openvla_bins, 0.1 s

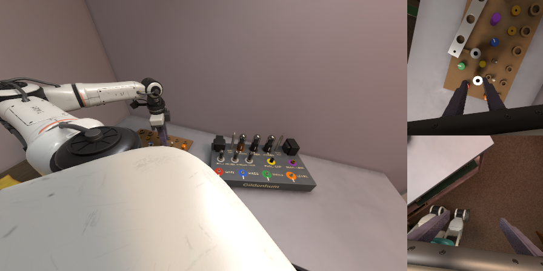R 352 311 9, 0 77 64, 47 57 -68, 128. L -184 29 651, 0 76 64, -13 -64 76, 39. Base. Head 62 40. Camera 1336, 0 -77 -64

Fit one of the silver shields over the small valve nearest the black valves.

128 128 128 128 128 128 255 127 128 131 128 125 126 77 128 128 128 128 128
